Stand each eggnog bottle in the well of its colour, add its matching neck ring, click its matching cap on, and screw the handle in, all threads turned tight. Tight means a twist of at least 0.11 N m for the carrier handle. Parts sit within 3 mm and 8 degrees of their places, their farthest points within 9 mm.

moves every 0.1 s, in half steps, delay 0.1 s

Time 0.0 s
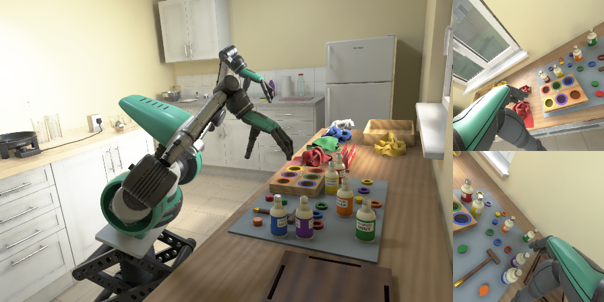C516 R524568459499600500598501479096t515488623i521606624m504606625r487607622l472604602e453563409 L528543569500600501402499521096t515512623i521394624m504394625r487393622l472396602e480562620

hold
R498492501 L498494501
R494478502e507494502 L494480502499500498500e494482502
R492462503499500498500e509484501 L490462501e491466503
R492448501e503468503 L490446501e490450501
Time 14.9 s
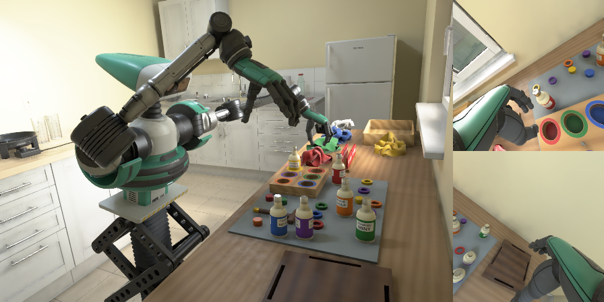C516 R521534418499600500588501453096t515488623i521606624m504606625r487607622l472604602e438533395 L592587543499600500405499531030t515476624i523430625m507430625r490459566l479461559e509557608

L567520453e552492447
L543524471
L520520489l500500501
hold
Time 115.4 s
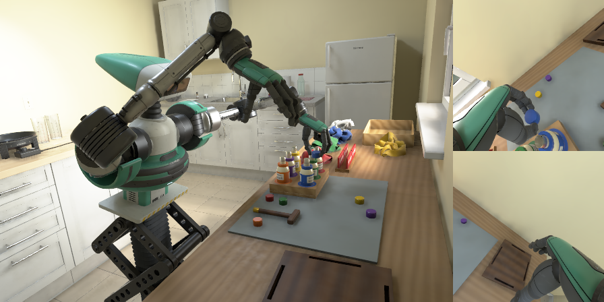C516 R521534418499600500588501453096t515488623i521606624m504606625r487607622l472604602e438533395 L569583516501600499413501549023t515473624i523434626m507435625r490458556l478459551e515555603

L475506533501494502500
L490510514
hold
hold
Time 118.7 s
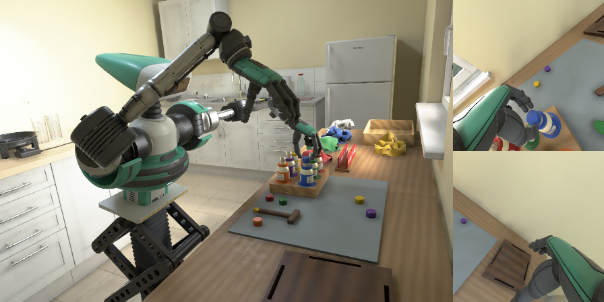C516 R521534417499600500588501453096t515488623i521606624m504606625r487607622l472604602e438533395 L566588519500600499412501547033t515477624i523429626m507429626r490460565l478461559e510557607

L527494491494500487500
L523508492494500489500
L511520496496500493500
L502524499
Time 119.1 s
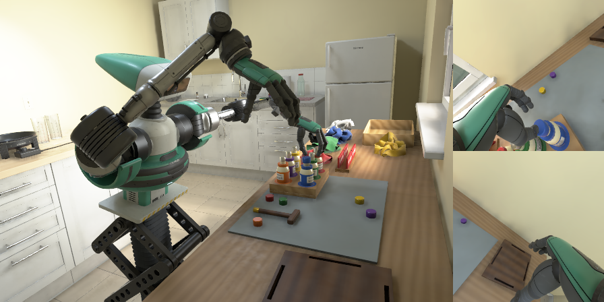C516 R521534418499600500588501453096t515488623i521606624m504606625r487607622l472604602e438533395 L572587517508600495412510547033t515477624i523429626m507429626r490460566l479461560e511557607

L499532503
L501538502
L503536501t501502501
L504536501
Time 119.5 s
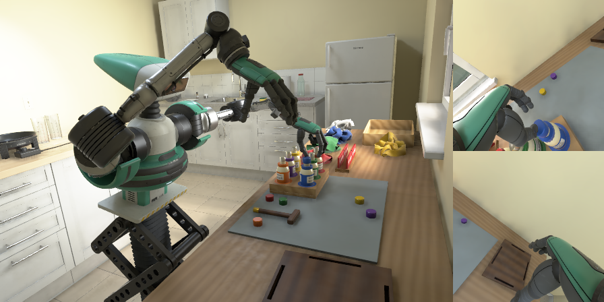C516 R520534418499600500588500453096t515488623i521606624m504606625r487607622l472604602e438533395 L571588517509599494412510547030t514474623i523429626m507429626r490460566l479461560e510557608

Lt502505502
hold
Lt502506503
L504522499t502508503i500499500m500498500
L504498499t502509503
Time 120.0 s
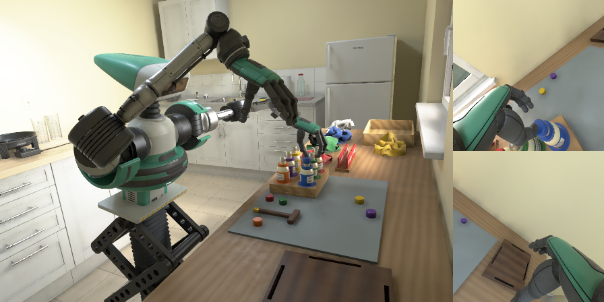C516 R520534418499600500588501453096t515488623i521606624m504606625r487607622l472604602e438533395 L571588517508600495412510547030t514474624i523429626m507429626r490460566l479461560e510557608

L511480494t502510502e508488493
L521468487499498498500t502509501
L539474470500494500500t500500499
L563504450503488503500t499496499
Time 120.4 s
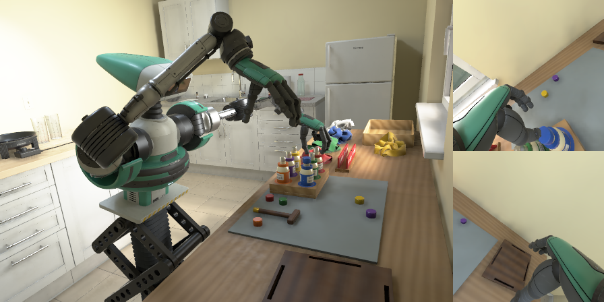C516 R521534418499600500588501453096t515488623i521606624m504606625r487607622l472604602e438533395 L577584513507600496411508545040t516482625i523428626m507427626r490460566l479461560e514555604

L586532434504486507500
L596544428504486507500e563496403
L595550431503486508500e552498403
L587556438502484506500
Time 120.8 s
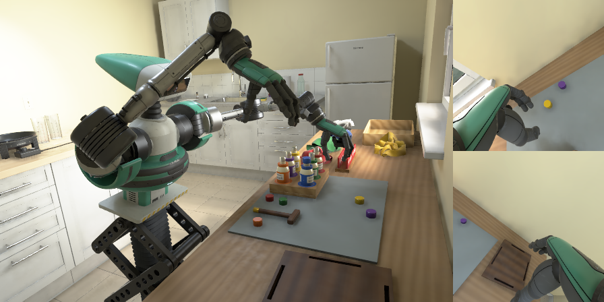C516 R521534417499600500588501453096t515488623i521606624m504606625r487607622l472604602e438533395 L595593500501600499407501536037t515479625i523428626m507427626r490459566l479461560e527554585

L571576447502486506500
L553598462
L534602476
L516588491
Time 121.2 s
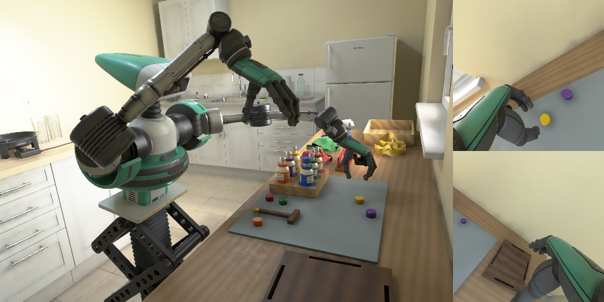C516 R521534417499600500588501453096t515488623i521606624m504606625r487607622l472604602e438533395 L604609493499600500405499532037t515479625i523428626m507427626r490459566l479461560e532560570

L506560498
L498528501
L498506501
hold
